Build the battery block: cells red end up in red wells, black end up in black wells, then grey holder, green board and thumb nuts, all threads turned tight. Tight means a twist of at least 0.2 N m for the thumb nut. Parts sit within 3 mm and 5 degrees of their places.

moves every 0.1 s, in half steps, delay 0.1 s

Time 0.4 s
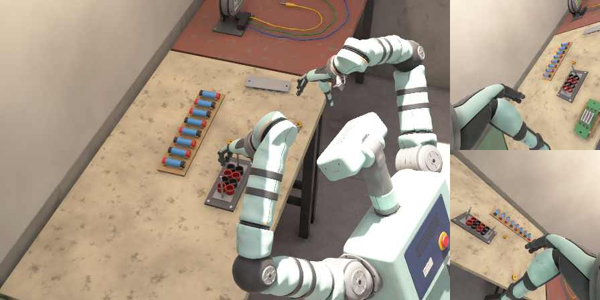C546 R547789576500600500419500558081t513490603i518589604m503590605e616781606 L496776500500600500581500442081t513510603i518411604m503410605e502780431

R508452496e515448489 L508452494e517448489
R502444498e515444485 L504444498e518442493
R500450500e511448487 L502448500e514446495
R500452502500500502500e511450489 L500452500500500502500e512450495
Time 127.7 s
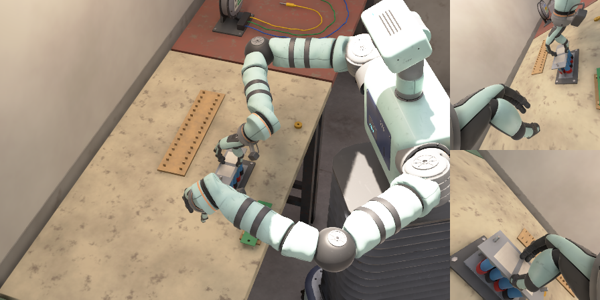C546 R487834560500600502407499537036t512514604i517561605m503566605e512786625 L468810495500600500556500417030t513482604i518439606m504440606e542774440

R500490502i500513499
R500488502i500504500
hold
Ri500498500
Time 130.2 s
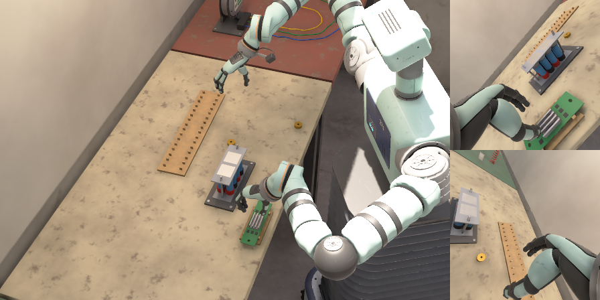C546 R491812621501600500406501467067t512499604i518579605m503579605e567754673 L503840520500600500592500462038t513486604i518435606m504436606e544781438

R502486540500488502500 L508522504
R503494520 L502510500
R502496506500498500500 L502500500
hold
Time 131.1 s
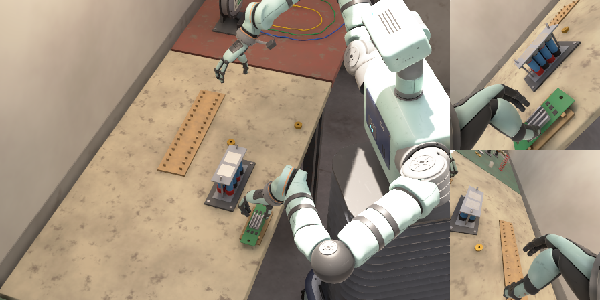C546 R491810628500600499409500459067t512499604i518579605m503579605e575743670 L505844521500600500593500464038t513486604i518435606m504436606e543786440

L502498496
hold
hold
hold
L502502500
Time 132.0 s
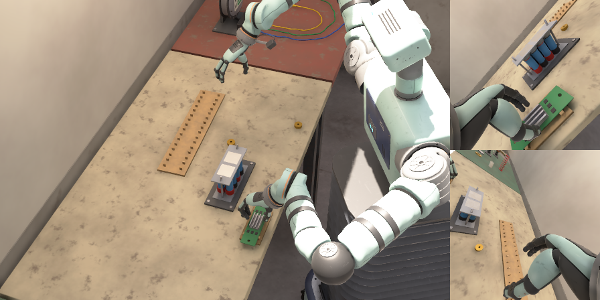C546 R491810628500600499409500459067t512499604i518579605m503579605e575743670 L505848520500600500593500464038t513486604i518435606m504436606e543788440

L502510500
hold
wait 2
Lt500494500i500506500m500506500
L502498498
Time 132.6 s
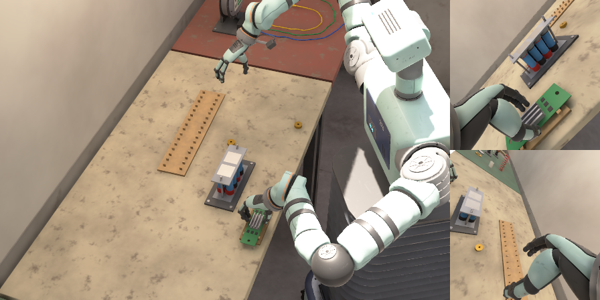C546 R491810628500600499409500459067t512499604i518579605m503579605e575743670 L505850521500600500593500464038t513486604i518435606m504436606e543790441

Lt500494500i500506500m500506500
Lt500495500i500506500m500506500
Lt500496500i500506500m500506500
Lt500499499i500502499m500501499
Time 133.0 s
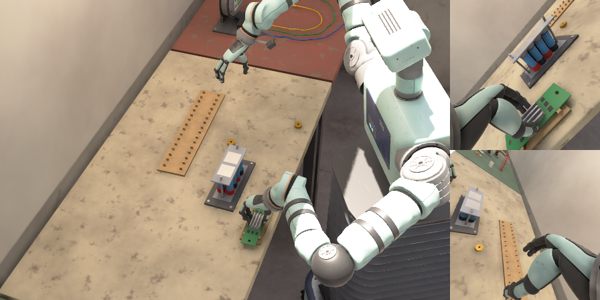C546 R491810628500600499409500459067t512499604i518579605m503579605e575743670 L505850521500600500593500464026t513480605i518442606m504442606e544790441

Lt501489497i500507498m500503498
Lt502478493i499512496m500506497
Lt503472490i499517494m500509496
hold
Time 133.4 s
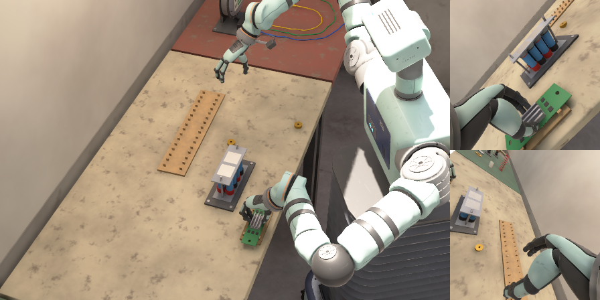C546 R491810628500600499409500459067t512499604i518579605m503579605e575743670 L505850521500600500593500464024t513479604i518444605m504443605e544790441

L504494498m500510497
L504486498i499517494
L502470500
L500450502
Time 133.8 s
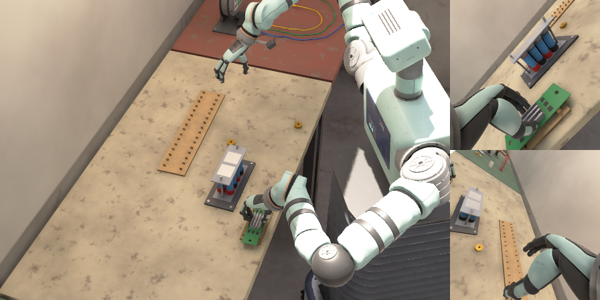C546 R491810628500600499409500459067t512499604i518579605m503579605e575743670 L505849520500600500593500464022t513478604i517444605m503444605e544789440

L498428504
L498410506
L493408518
L486418535500500498500
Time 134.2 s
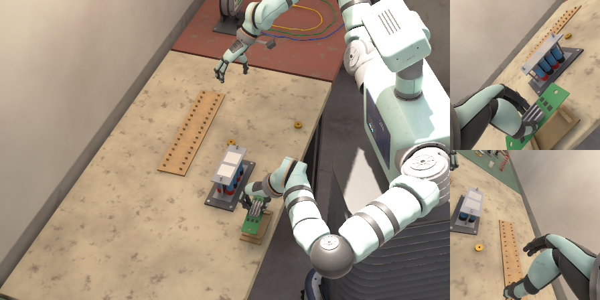C546 R491810628500600499409500459067t512499604i518579605m503579605e575743670 L504835522500600500593500464022t513478604i517444605m503444606e542780440

L477438557
L466464580t501474491
L459482594
L457492600
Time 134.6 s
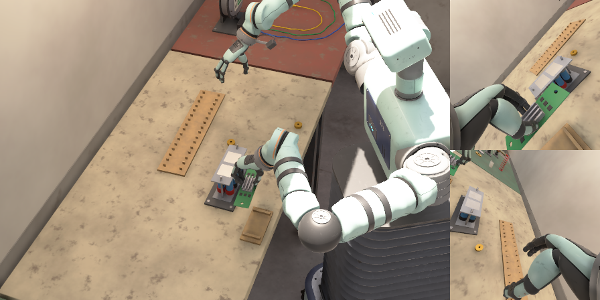C546 R491810628500600499409500459067t512499604i518579605m503579605e575743670 L499822534501600500593499464022t513478604i517444605m503444606e535771452

L459498594
L466504584
L475510563
R504496498 L484518539
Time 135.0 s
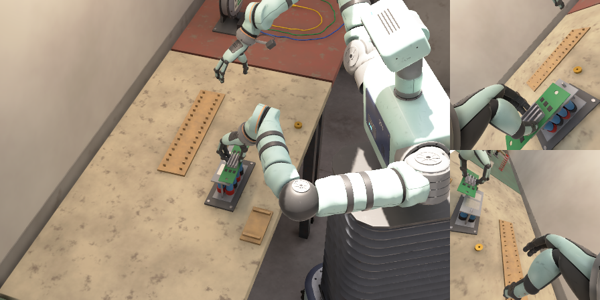C546 R491810629500600499409500459067t512499604i518579605m503579605e575743670 L489822555501600499593498464022t512478604i517444605m503444606e527772473

L491518518
L498514506
L502506500
L502500498
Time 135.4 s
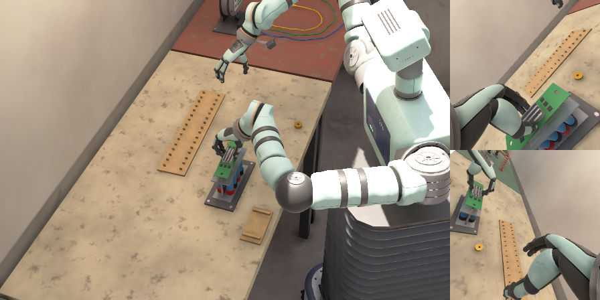C546 R491810628500600499409500459067t512499604i518579605m503579605e575743670 L487826561501600500593499464022t512478604i517444605m503444606e526775479

L502498498
hold
hold
L502500498500500502500
L502504500500502504500
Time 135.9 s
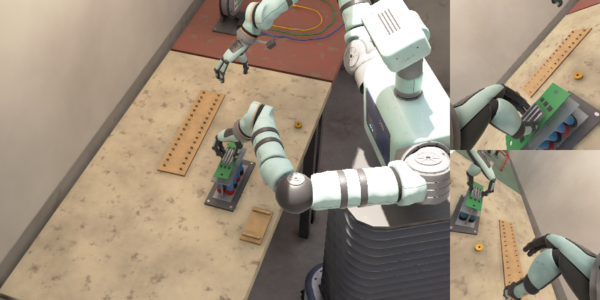C546 R491810629500600499409500459067t512499604i518579605m503579605e575743670 L487826561501600500593499464022t512478604i517444605m503444606e526775479

L502506500
L502506500498502504500
L504506500498502502500
L504506500
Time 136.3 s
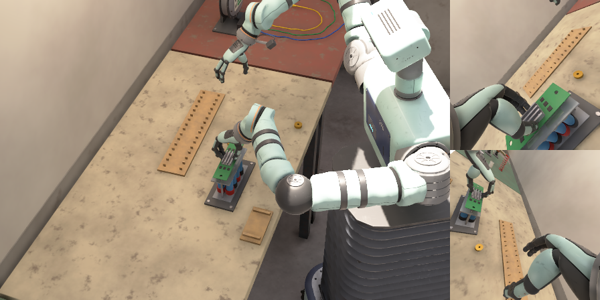C546 R491810628500600499409500459067t512499604i518579605m503579605e575743670 L486828561498600499593502463022t512478604i517444605m503444606e526777479

L502502498
L502498496
hold
L504496498
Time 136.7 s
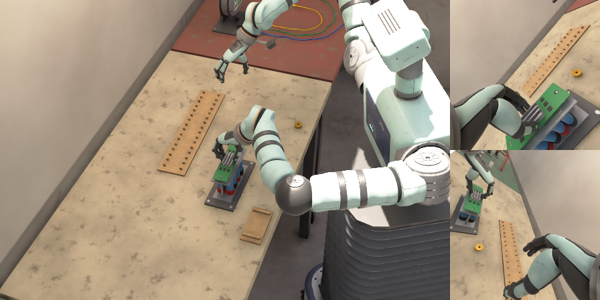C546 R491810629500600499409500459067t512499604i518579605m503579605e575743670 L487829561498600499593501462022t512478604i517444605m503444606e526778479

L504496500
L502496502
hold
L500498500
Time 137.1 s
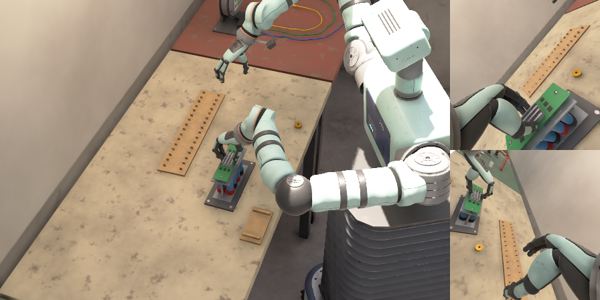C546 R491810628500600499409500459067t512499604i518579605m503579605e575743670 L487829561498600499593501462022t512478604i517444605m503444606e526778480

L500498496
L502498494
L502500496
L504502498
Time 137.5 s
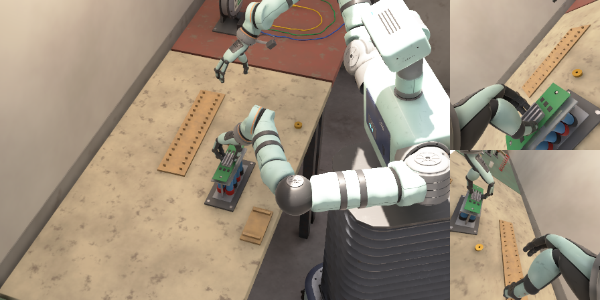C546 R491810629500600499409500459067t512499604i518579605m503579605e575743670 L486829561498600499593501462022t512478604i517444605m503444606e526778479

L504500500
hold
hold
hold
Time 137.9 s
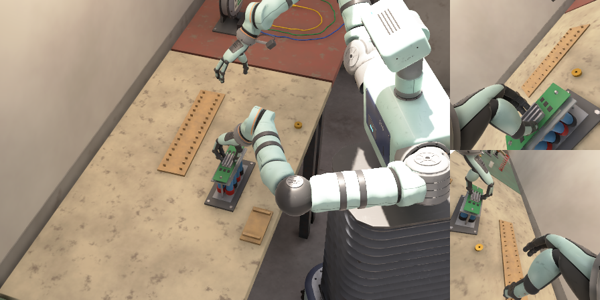C546 R491810628500600499409500459067t512499604i518579605m503579605e575743670 L486830561498600499593501462022t512478604i517444605m503444606e526778480

L504504498
L504510498
L504510498
L502508498
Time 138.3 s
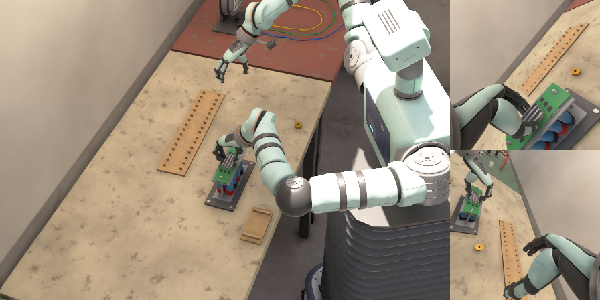C546 R491810629500600499409500459067t512499604i518579605m503579605e575743670 L487832561498600499593501462022t512478604i517444605m503444606e526779480

L502504498
hold
hold
hold
Lt500487497i500509498m500505498
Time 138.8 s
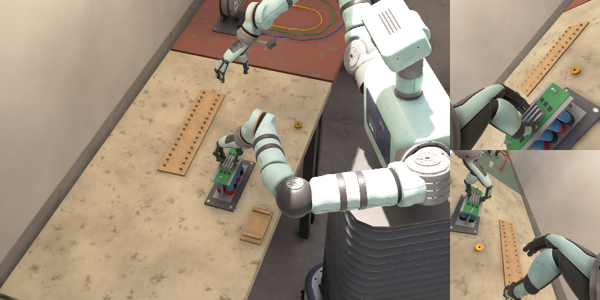C546 R491810629500600499409500459067t512499604i518579605m503579605e575743670 L487833561498600499593502462023t512479604i517444605m503444606e526780480

Lt500499500i500500501m500501500
L502498498t500501500i500499500m500499500
L504496498t500501500i500498500m500498500
L504488498t500501500m500498500
L502476498t500502500i500497500m500497500
L502454498t501507500i500493500m500493500
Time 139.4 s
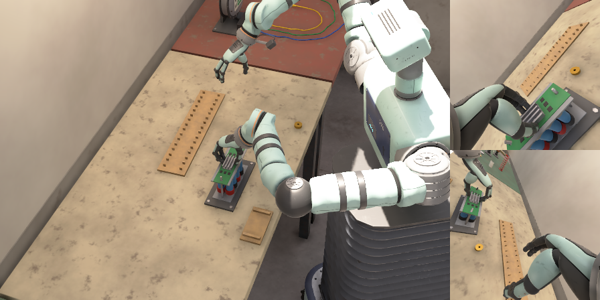C546 R491810629500600499409500459067t512499604i518579605m503579605e575743670 L487832561498600499593501462027t512481605i517441606m503441606e526779480

L504436500t501505500i501495500
L504428500m501496500
L502432498
L502446498m501500499
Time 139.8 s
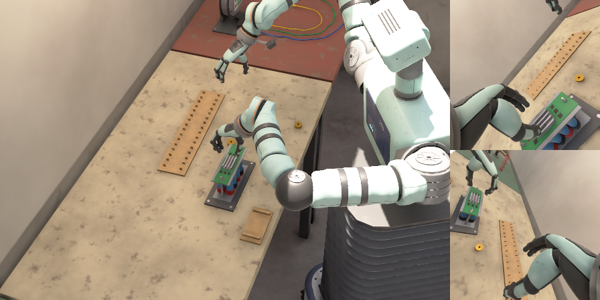C546 R491810628500600499409500459067t512499604i518579605m503579605e575743670 L487820561498600499593502462038t512486605i517436606m503435606e526772479

L502466498
L502482498
hold
hold
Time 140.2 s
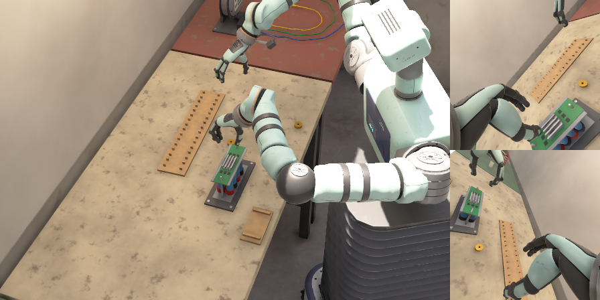C546 R491810629500600499409500459067t512499604i518579605m503579605e575743670 L487812561498600499593501462038t513486605i518436606m504435605e527767479

hold
B500501496
B499502486
B498505471
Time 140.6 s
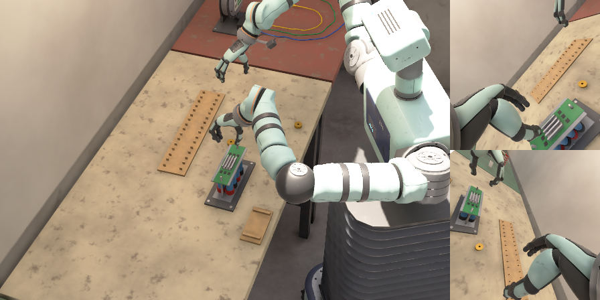C546 R492810629500600499408500460067t512499604i518579605m503579605e575743670 L487813562498600499592501462038t513486605i518436606m504435605e526767479

L506496500 B498507457
B498509445
B498511436
B497512431
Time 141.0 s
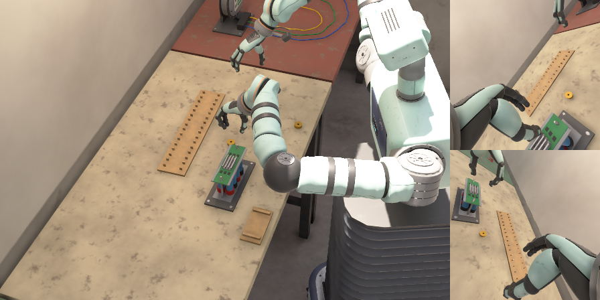C546 R506810642500600499404500474067t512499604i518579605m503579605e592743670 L492812576498600499586501449038t513486605i518436606m504435605e520767487

B497512429
B498511431
B498510438
B498509447
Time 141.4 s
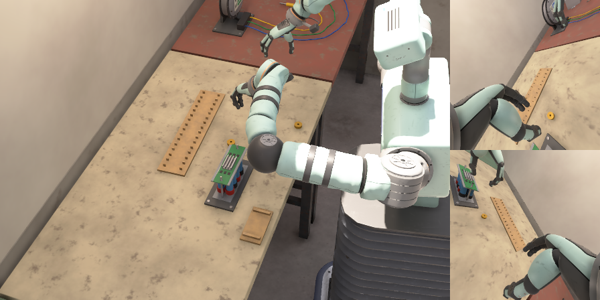C546 R530810657500600499400500495067t512499604i518579605m503579605e619743666 L502812595498600500573501432038t513486605i518436606m504435605e511767503

B498507459
B499504473
B499502488
hold
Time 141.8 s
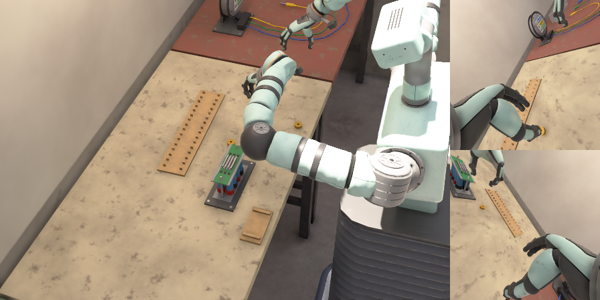C546 R543810662500600499400500506067t512499604i518579605m503579605e636743661 L509812604498600500565501424038t513486605i518436606m504435605e507767513

hold
hold
hold
L492506494500498500500t500499500m500501500
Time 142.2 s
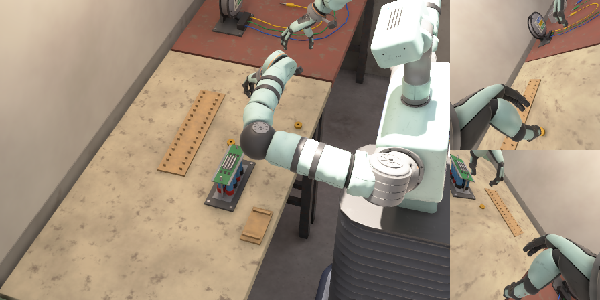C546 R543810662500600499400500506067t512499604i518579605m503579605e636743661 L509813604498600500565501424038t513486605i518436606m504435605e507767513

L480520493500494500500
L460544492500490498500
L441566489502486498500
L431586487502484498500
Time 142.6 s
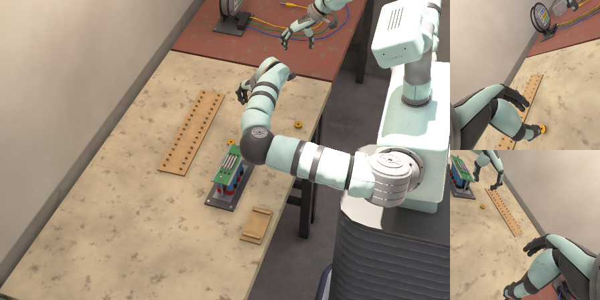C546 R543810662500600499400500506067t512499604i518579605m503579605e636743661 L502820603499600500569500428037t513485605i518436606m504436605e506771512

L433598487500484500500
L449592488500488500500
L467578490500492500500
L486554495
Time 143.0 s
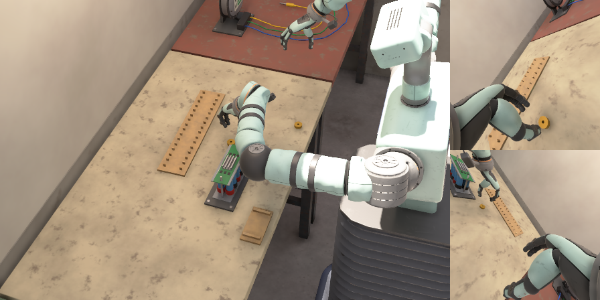C546 R543810662500600499400500506067t512499604i518579605m503579605e636743661 L489840601501600500576499436037t513485605i518436606m504436605e506784512

L496530496
L500510496
hold
hold
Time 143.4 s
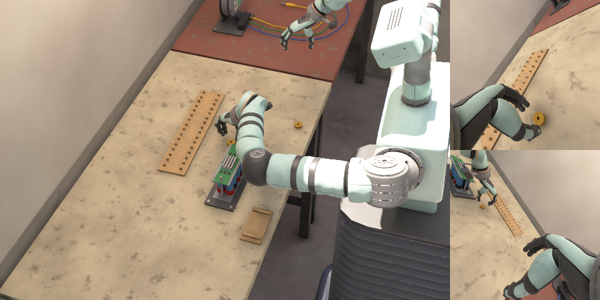C546 R543810662500600499400500506067t512499604i518579605m503579605e636743661 L487847601500600499577499436037t513485605i518436606m504436605e507789512

hold
hold
hold
L502496500
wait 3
L502504498
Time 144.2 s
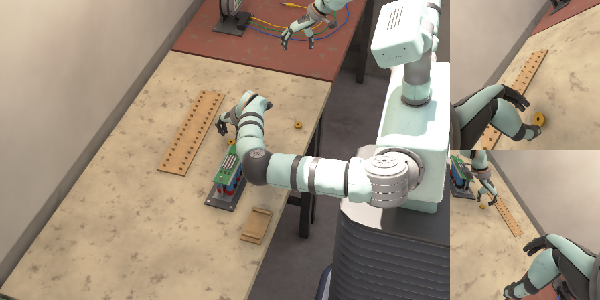C546 R543810662500600499400500506067t512499604i518579605m503579605e636743661 L488847601500600500577500436037t513485605i518436606m504436605e507789512

L502512500
L502522500
L502528500
L502522500502500502500
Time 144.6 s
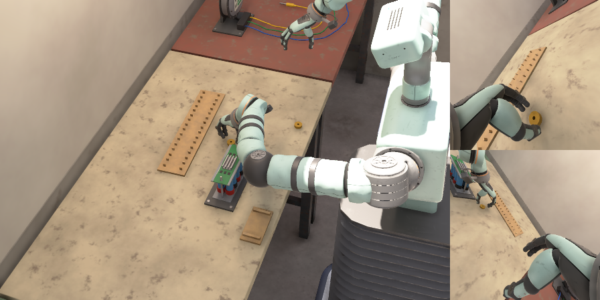C546 R543810662500600499400500506067t512499604i518579605m503579605e636743661 L488851602500600500577499436037t513485605i518436606m504436605e508792513

L502512498
hold
hold
L502498498
hold
